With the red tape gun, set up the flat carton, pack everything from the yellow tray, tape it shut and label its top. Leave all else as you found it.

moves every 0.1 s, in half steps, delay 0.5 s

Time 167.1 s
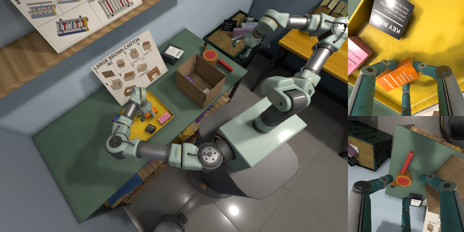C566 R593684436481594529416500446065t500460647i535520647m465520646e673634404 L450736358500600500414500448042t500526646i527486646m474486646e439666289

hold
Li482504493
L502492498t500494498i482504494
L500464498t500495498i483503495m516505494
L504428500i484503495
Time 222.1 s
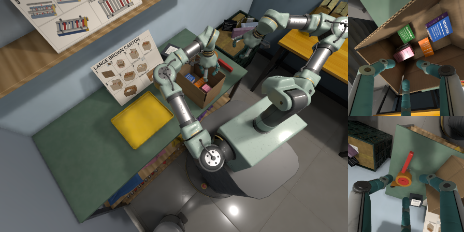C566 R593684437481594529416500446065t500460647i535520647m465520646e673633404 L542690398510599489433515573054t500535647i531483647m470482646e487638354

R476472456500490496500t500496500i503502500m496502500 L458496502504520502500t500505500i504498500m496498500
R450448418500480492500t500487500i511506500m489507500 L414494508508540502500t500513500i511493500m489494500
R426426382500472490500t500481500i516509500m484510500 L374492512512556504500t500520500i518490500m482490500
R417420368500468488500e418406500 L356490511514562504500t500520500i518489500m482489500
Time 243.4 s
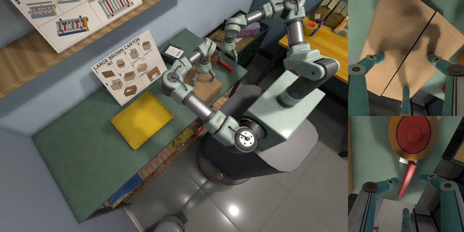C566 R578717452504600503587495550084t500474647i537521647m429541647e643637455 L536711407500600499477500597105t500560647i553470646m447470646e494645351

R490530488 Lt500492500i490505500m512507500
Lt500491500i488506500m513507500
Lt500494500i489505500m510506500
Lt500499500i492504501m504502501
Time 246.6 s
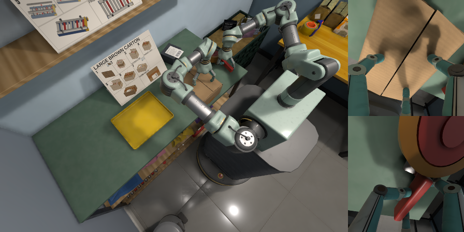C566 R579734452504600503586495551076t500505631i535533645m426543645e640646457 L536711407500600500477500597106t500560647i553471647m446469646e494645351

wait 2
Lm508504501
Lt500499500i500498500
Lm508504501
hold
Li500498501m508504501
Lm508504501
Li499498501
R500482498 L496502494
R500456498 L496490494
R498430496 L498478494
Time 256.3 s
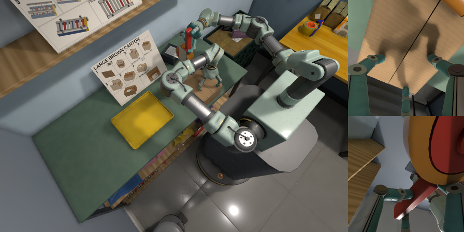C566 R509658427441495420580508441081t500507627i540537644m427540645e611664453 L545712398500600499478501598103t500560646i551471647m449470647e494645351

hold
Li494501500
L498508498
L498494498i495501500m504501500
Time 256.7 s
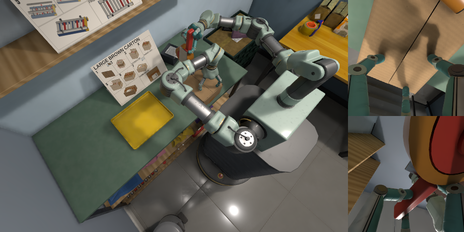C566 R511658426442492419580512441081t500507627i539537644m427540645e613666454 L545712398500600499478501598103t500560646i551471647m449470647e494645351

L496480496m504501501
L484472484504500498500
L468468466506500496500i501500500m499500500
L444476438510500492500i504499500m496499500
L426488416514500486500i505499500
L420502412520500478500
R502500494502500502500 L426512418528500470500i502499500
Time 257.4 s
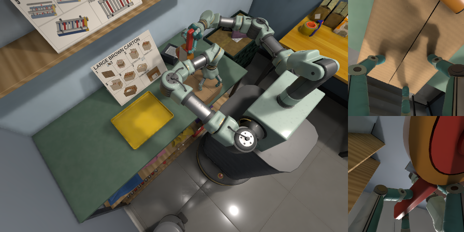C566 R511658426442492419580512441080t500507627i539537644m427540645e613666454 L545711398500600499478501598099t500560646i548471647m451471646e494645351

R516502480510500510500 L438520432536500462500
R532504464520500518500 L448526446540500456500
R546506448528500526500 L460530458536500460500
R552510442532500530500 L470532470528500468500
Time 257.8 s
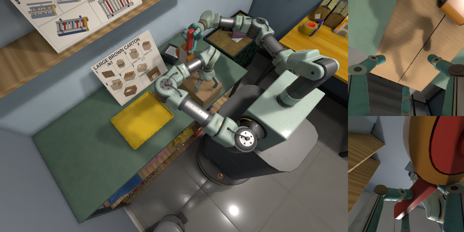C566 R511658426442492419580512441080t500507627i539537644m427540645e613666454 L538708391503600504478497598102t500560646i550471647m449470647e486644340

R554512440532498532500 L482534482518500482500
R550514446532498532500 L492534494
R536514460 L498526498
R522512478514500514500
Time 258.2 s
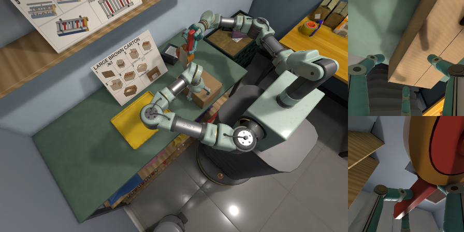C566 R512658424442493419580517442080t500507627i539537644m427540646e615666455 L528710381521596520477485596104t500560646i552470647m449470647e474656313

L502512500500498500500
Lm503499501
hold
Lt500500501m504499501
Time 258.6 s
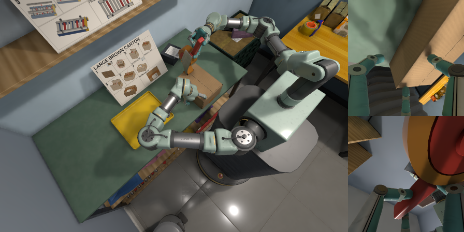C566 R520658415443498418576538447080t500507627i538537644m427540645e623667457 L525715377534589531474477594104t500560646i552470647m448470647e471666297

hold
L502508502m505499501
L500510504 B498500500
L498510506m506499501 B497500500
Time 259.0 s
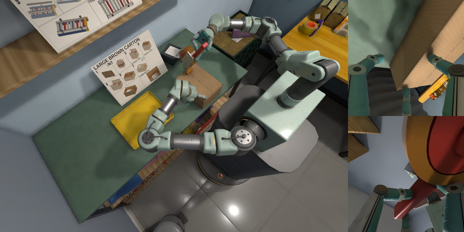C566 R522659412443499418573545449080t500507627i538536645m427541645e626668457 L524716377536588532474476594105t500560646i552470647m446471646e471668296

L496510508 B496500500
L496510510 B495500500
L492510514m507498502 B493500500
L492510514 B492500500
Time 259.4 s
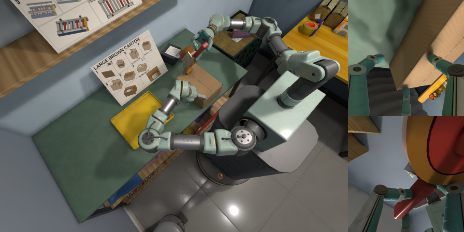C566 R523659412443499418573546449080t500507627i538536645m427541645e626668457 L524716377536587533474475593105t500560647i552470647m446470646e471668296

L490510516 B491500500
L488510518m508498502 B490500500
L486510520t500499500 B489500500
L484510522m508498501 B488500500
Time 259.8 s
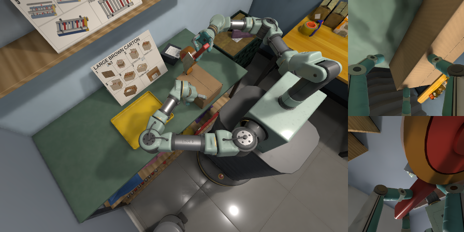C566 R524659410443499418573546449080t500507627i539535645m428542645e627668456 L524716377536587533473475593105t500560647i552470647m446470646e472668295

L484510524m508497501 B487500500
L482510526 B486500500
L480510528 B485500500
L478510528t500498500 B485500500
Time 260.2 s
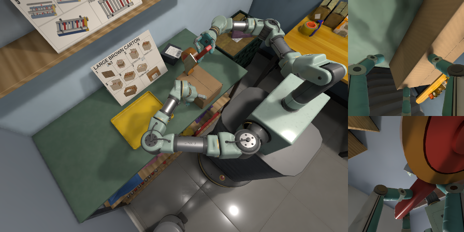C566 R526659408443500418573547450080t500507627i539535645m428543645e629668453 L524716377536587533473476593105t500561647i552470647m447471647e475668293

L478510530m507496501 B484500500
L476510530t500498499 B483500499
L474510532m507495500 B483501499
L474510532 B483501500
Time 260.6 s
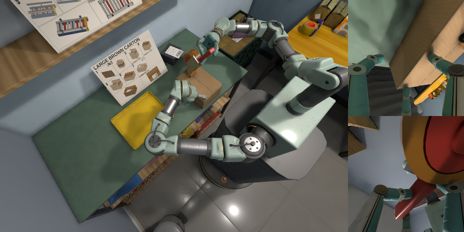C566 R530659404443500418573547450080t500507627i539535645m428543645e633668450 L525716377536587533473476593104t500561647i552470647m448471647e478668292

L474510534m506494500 B482500500
L472510534t500501501m506494501 B482500500
L472510534m506493501 B482500500
L472510534 B482500500
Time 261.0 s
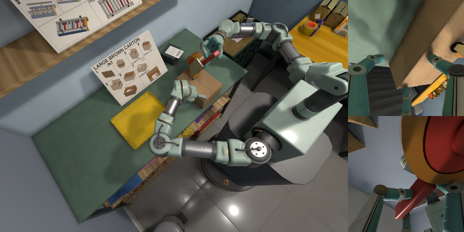C566 R535660399443500418573547449080t500507627i539535645m428543645e638668445 L525716377537587532473477593103t500560646i552470647m449472647e483668290

L470510534m505493501 B482500500
L472510534m505493501 B482500500
L472510534m505492501 B482500500
L472510532 B482500500
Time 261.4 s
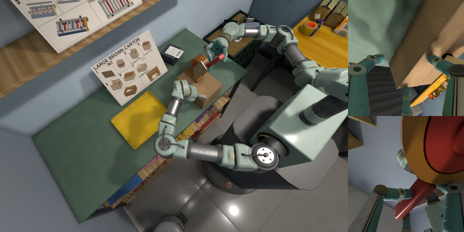C566 R540659394443500418573547449080t500507627i539535645m428543645e642668439 L525716377536587532473477593103t500559646i552470647m449472646e488667289

L474512532m504492501 B483500500
L474512532 B483500500
L476512530 B484500500
L478510530m504491501 B484500500
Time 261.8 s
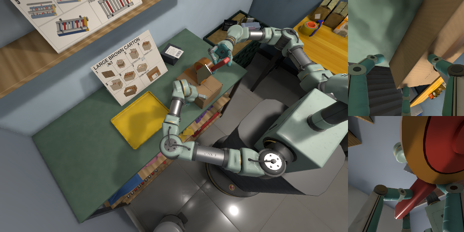C566 R545660388443500418573547449080t500507627i539535645m428543645e647668434 L525716377536587532473477593103t500560647i552470647m449471647e494667288

L478510528m504491500 B485500500
L480510528 B486500500
L482512526 B487500499
L482512524 B487500499
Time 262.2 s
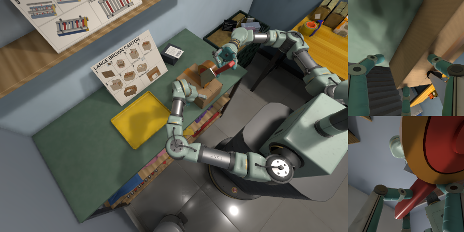C566 R549660383443500418573547449080t500507627i539535645m428543645e652668429 L525716377536587532473477593104t500560647i552470647m449471647e500667287

L484512522 B488500500
L486512520 B490500500
L488512518t500500499m503492500 B491500500
L490512516 B492501500
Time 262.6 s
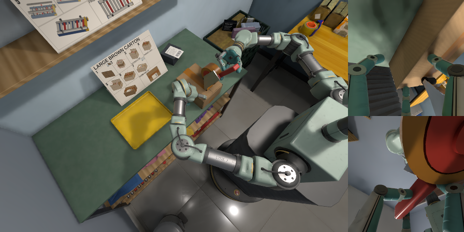C566 R554660379443500418573547449080t500507627i539535645m428543645e657668424 L525716377536587532473477593104t500560647i552470647m449470647e506666287

L492510514 B492500500
L494510510 B494500500
L496510508t500500501m504494501 B495500500
L498510506 B497500500
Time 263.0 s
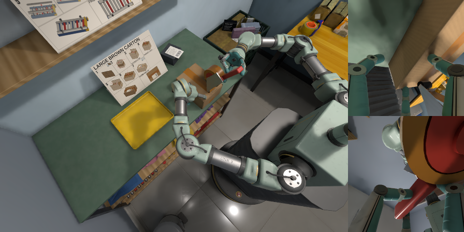C566 R557659375443500418573547449080t500507627i539535645m428543645e660668421 L525716377536587532473477593104t500560647i552470647m449469646e510666288

B497500500
L502510502m504495501
hold
Lm505496501
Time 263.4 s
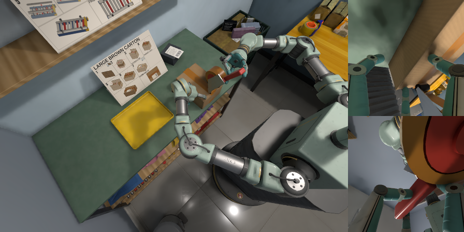C566 R559659373443500418573547449080t500507627i539535645m428543645e662668418 L525716377536587532473477593105t500560646i552470647m448469646e513665288

hold
hold
R510502488504500504500 L502500498500500500500m506497501
R520508478508500508500
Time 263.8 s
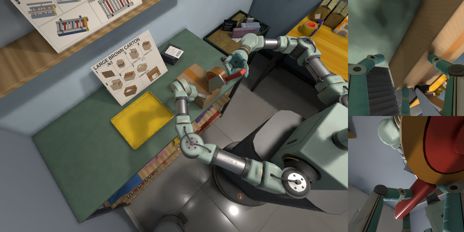C566 R559660373443500418573547449080t500507627i539535645m428543645e663668417 L525716378536587533473476593105t500560647i552470647m447468647e514665288

R528514468512500512500 L502504498500500502500m506498501
R530518464512500512500 Lt500500499
R532522462514500512500 L502506498
R530522462512498512500 L502508498m506500500
R530522464512498510500 L502510498
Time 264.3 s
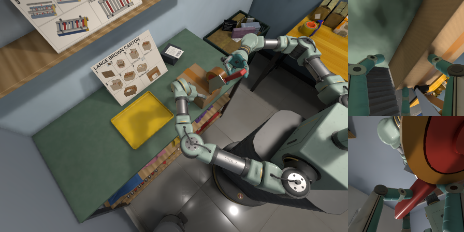C566 R560660372443500418572548450080t500507627i539535645m428543645e663668417 L524716378537587532473477593105t500560647i552470647m447468647e514665289

R528522468510498510500 L502512498498500506500t500500501m506500500
R526520470508500508500 L502512498m506500500
R526520470506500508500 L502514498
R524518472506500506500 Lm507501500
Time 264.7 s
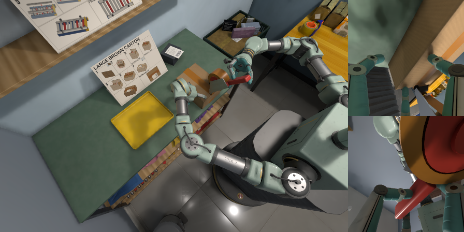C566 R564662367443502418568557454079t500507627i539535645m428543645e667669418 L524716378537587533473476593105t500560646i552470647m448468647e514665288

R524516472506498506500
R524516472506498506500 Lm508501501
R526518472508498508500i491478498 Lt500499500
R528526468510498510500
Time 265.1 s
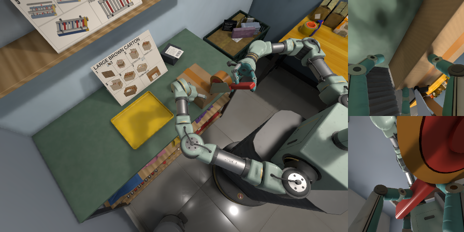C566 R568665362443505418564565459079t500507627i540534645m429545645e671670418 L524716377536587533473476593106t500560647i552470647m447469646e514665289

R530534466516500514500 Lm509501502
R532536462520500520500i492473498m509486505 Lm510501502
R534540460524498524500
R534542460526498526500
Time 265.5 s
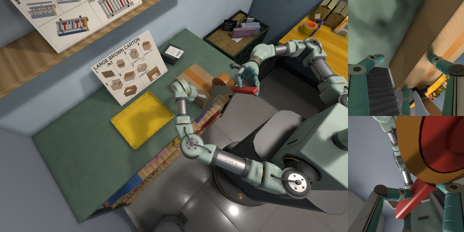C566 R572667358443506418561570463079t500507627i540534645m429545645e674672418 L524716377536587533473476593106t500561647i552470647m446469646e514666288

R534542460526498526500 Lt500498500m511502501
R534542460528498526500
R534544460528498526500e524514498
R534544460528498526500e522510498 Lm512502502
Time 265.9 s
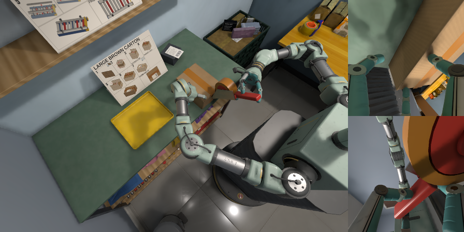C566 R576673353442508419555577468080t500508627i539537644m428541646e678674418 L524716377536587533473476593106t500561647i552470647m446469646e514666288

R532548464528498526500
R528550468528500526500
R524554472528500526500 L502514500498500506500m513502501
R522558474530500526500
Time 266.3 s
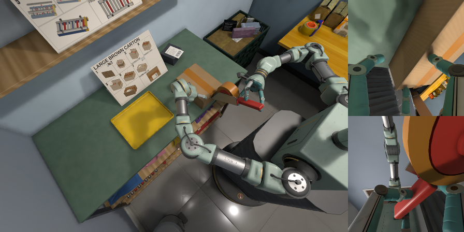C566 R581680347442511420545587479080t500508627i539537644m428542646e681678418 L524716377536587533473476593106t500561646i552470647m446469646e514666288

R522560476530498526500 Lt500497501
R520560478530498528500 Lm513503501
R520560478528500526500 Lm514503501
R518560480528500526500
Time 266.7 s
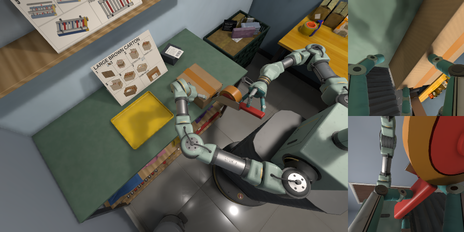C566 R586688342440514421533594492080t500508627i539537644m428541646e685680417 L524716377537587533473476593106t500561646i552470647m447469647e514666288

R518558482526500524500 Lt500497500
R512552488524500522500
R508548492522500518500 Lm515504500
R504544496520500516500
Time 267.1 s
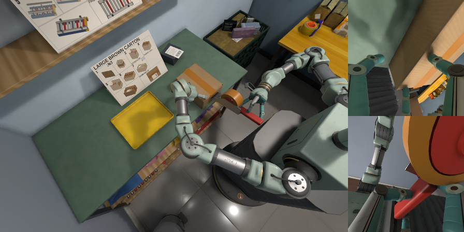C566 R589697339439517423520598506080t500508627i539537644m428541646e687684416 L524716377536587533473476593106t500560647i552470647m446469647e514665289

R502540496518500514500
R500528498 Lm516504500
R500514498508500508500
hold
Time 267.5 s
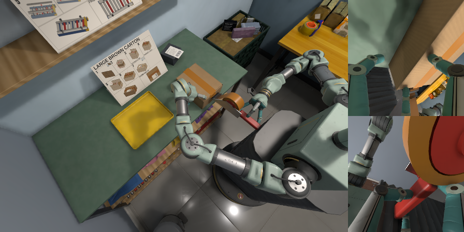C566 R592707336436519426508598518080t500508627i539537644m428541646e689688415 L524716377536587533473476593106t500560647i552470647m447469647e514666288

Lm516505501
hold
Lt500496500m517505501
hold
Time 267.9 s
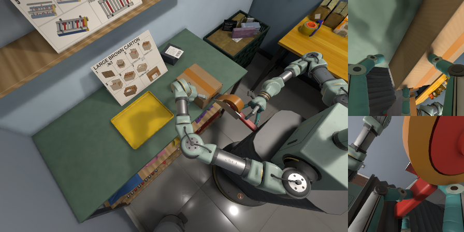C566 R592713336435521427502597526080t500508627i539537644m428541646e690691414 L524716377536587533473476593105t500560647i552470647m447469646e514666288

hold
R500498500
R500498502 Lm518506501
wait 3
R496496504500502498500 Lm518506501
R492494508498504494500
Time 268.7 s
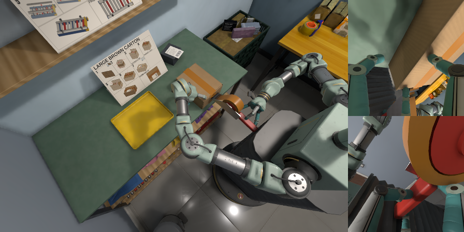C566 R592713336435521427501596526080t500508627i539537644m428541646e690692414 L524716377536587533473476593105t500560646i552470647m447469646e514666289

R488494512 Lm519507501
R488494512
hold
hold
Lt500497501
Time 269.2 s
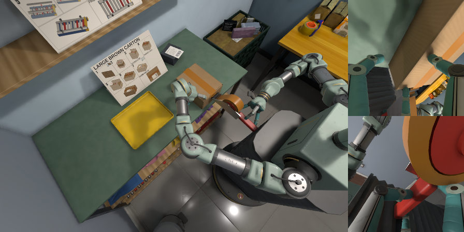C566 R592713336435521427501596526080t500508627i539537644m428541646e691693413 L525716377536587533473476593105t500560646i552470647m447469646e514666289

hold
hold
R496508504
R496518504 Lm518505501
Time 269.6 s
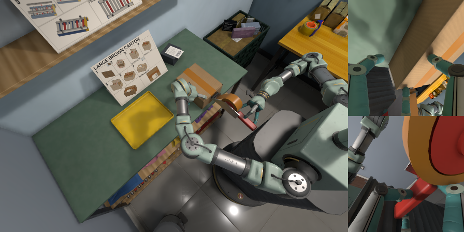C566 R590713338434521428505597524080t500508627i539537644m427541646e690692414 L525716377537587532473476593104t500560646i552470647m448470647e515666289

R496526504
R494528506
R494530506504502504500 Lt500498500
R494530506
R496522504 Lm518503500
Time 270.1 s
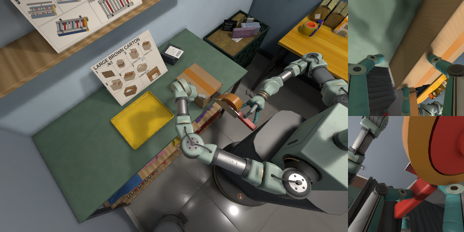C566 R590713338434521428505597524080t500508627i539537644m427542646e690692414 L525716377536587533473476593104t500559647i552470647m448471647e515666289

Lm517503500
Lm517502500
hold
hold
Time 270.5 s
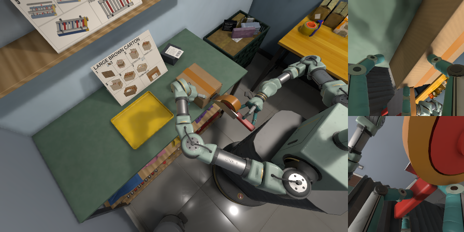C566 R590718338434521428505597524080t500508627i539537644m427542646e691696412 L524716377537587533473476593103t500560647i552470647m449472647e515666289

R500470500492500490500 Lm517501500
R502440498480500480500e490460516 Lt500498499m516501500
R500414502470500472500e488444522
R494404506464500468500 Lm516501500
R484404516464500466500 Lt500499500m516501500
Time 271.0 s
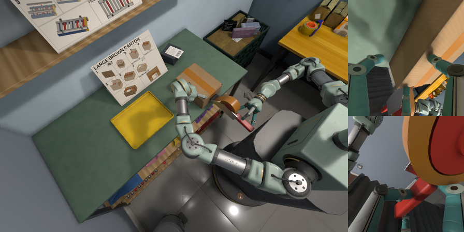C566 R590720338434521428504597525080t500508627i539537644m427542646e691698411 L525716377537587532473477593103t500560647i552470647m449472647e515666289

R476404524464500466500 Lm516500500
R468408532464500466500
R464412538464500466500 Lt500499501
R460416542464500466500 Lt500500501
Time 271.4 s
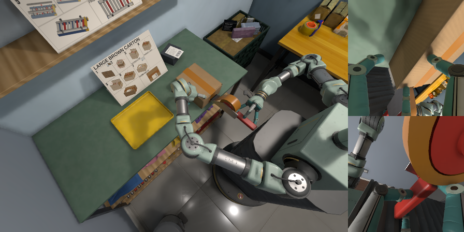C566 R590713339436520426514598514081t500508627i539537644m427542646e690694413 L525716378537587532473477593103t500559646i552470647m449471647e515665289

R456420546462500468500 Lm515499501
R452424550462500468500
R448430554464500468500
R442434560464500466500 Lm515498501
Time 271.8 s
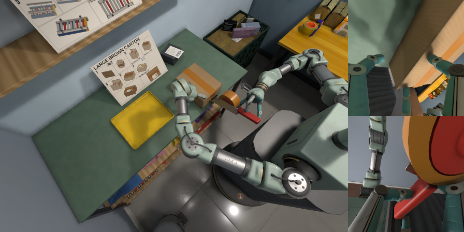C566 R586699342439516422533594494081t500508627i539537644m427542646e687687416 L525716378537587532473477593103t500559646i552470647m449471646e515665289

R440442564464500466500
R438450564466502468500e444476502 Lt500501500
R440458562470502472500e446480500
R442466560472502476500e444484498
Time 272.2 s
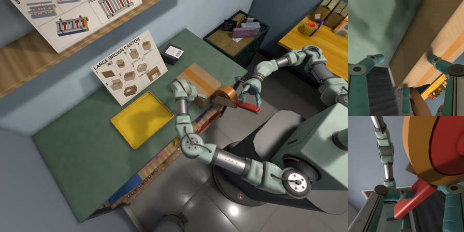C566 R580687350442511419550583476081t500508627i539537644m428542646e682683417 L525716378536587533473476593103t500559647i552470647m449471647e514665289

R448472556476500478500e446488496 Lm515497501
R462482542484500486500e458494496
R476488524e476492498 Lt500501500m514497501
Lm514497500
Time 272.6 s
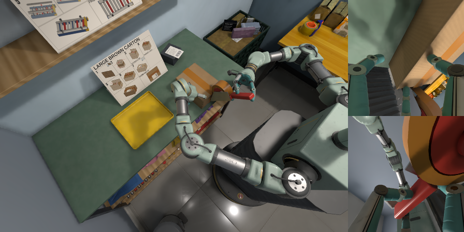C566 R571678359444505418564566461080t500508627i539537644m428542646e674679417 L525716378537587533473476593103t500559647i552470647m449471647e514665289

Lm514496500
hold
R498500502506502504500
R500498500 L502514498
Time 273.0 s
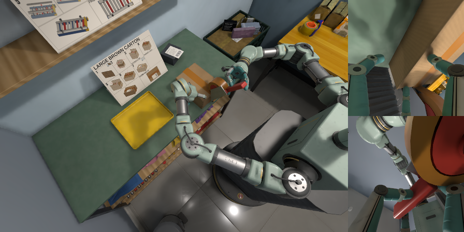C566 R564674367445501417572552453080t500508627i538538644m427539646e667677417 L524716378537587532473477593103t500560647i552470647m449471647e515665289

R510490488 L502506498
R520478478 L500496498m513495501
R528458468 L498484496
R532436464 L496470492
R530406468502500500500 L492452484
R528384480500500496500 L488436478m507497499
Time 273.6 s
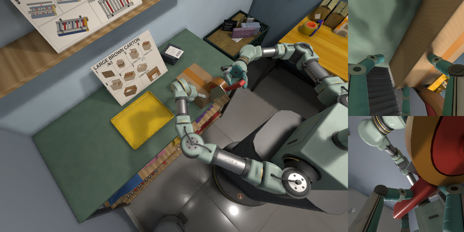C566 R563674368444500417572550452080t500508627i538538644m427539646e666676417 L525716378537587532473477593104t500560647i552470647m449471646e515665289

R528388506510500484500 L484426468t500499500m493503500
R532410538522502470500 L486428454m489504500
R538448572538504454500 L496444424m488504500
R544478598548504442500 L510460390m493502499
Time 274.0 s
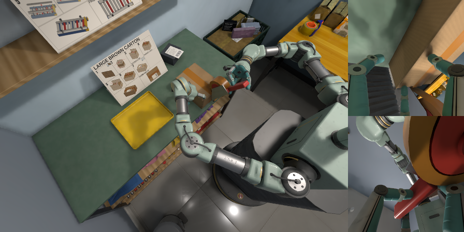C566 R566670365444501417571551452080t500508627i539537644m428541646e669674418 L524714378536588532473477594102t500561647i552470647m455467647e514664289

R548502614556506436500e502366476 L523478360
R550516618560506432500e482376470 L531488340
R550532620562506432500e464386466 L535494330
R550546620560506430500e448402464 L537498326
